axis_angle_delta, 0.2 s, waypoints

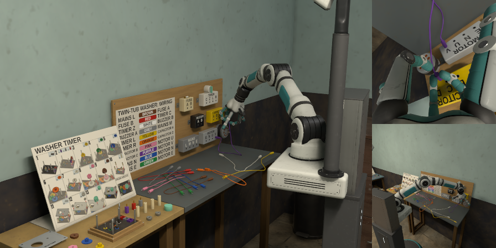R 611 -565 155, 45 -8 -89, 88 -14 46, 20, tips 0 -18 133, 113 -37 129, 11 15 133, -11 13 133, -113 -37 129. Base. Camera -268 1811 721, 42 -88 -22, -90 -43 0

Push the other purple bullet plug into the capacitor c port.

position: 0.0 0.0 0.0; gripper: 0.5; thumb: 0.0 0.1 0.0; index: 0.0 0.0 0.0; middle: -1.5 -0.3 -0.9; ring: 1.5 -0.1 -0.8; little: 0.0 0.0 0.0
base: 0.0 0.0 0.0
